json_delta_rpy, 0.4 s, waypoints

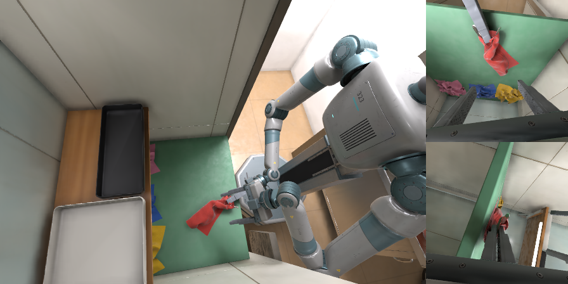R 481 144 828, 92 39 -7, 0 16 99, 4. L 519 188 983, 64 0 -77, -20 97 -16, 100. Base. Camera 695 259 1850, -16 -38 -91, -98 13 12

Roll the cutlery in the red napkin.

{"right": {"position": {"x": -1.0, "y": 4.0, "z": 0.3}, "rotation": {"roll": -15.2, "pitch": -5.9, "yaw": 1.7}, "grip": 0.01}, "left": {"position": {"x": 0.0, "y": -0.1, "z": 0.1}}, "base": {"forward": 0.0, "left": 0.2, "turn_left": 0.0}}
